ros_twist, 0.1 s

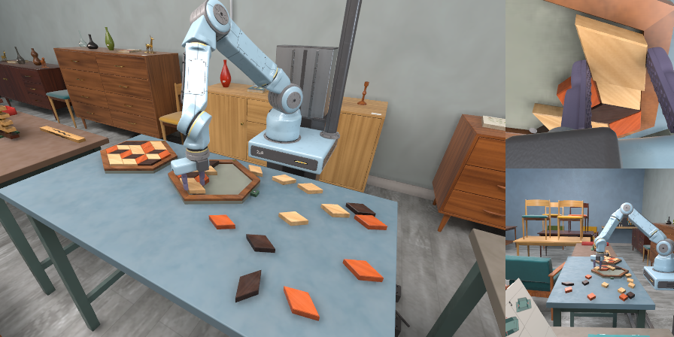R 532 -87 48, 0 0 -100, 86 -51 0, 41. Base. Camera 1046 362 469, -78 -40 -49, -47 88 2

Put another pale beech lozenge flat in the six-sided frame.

twist: {linear: {x: -0.001, y: -0.009, z: -0.046}, angular: {x: 0.00, y: 0.00, z: 0.00}}
gripper: {position: 0.032}
cmd_vel: {linear: {x: 0.000, y: 0.000}, angular: {z: 0.00}}
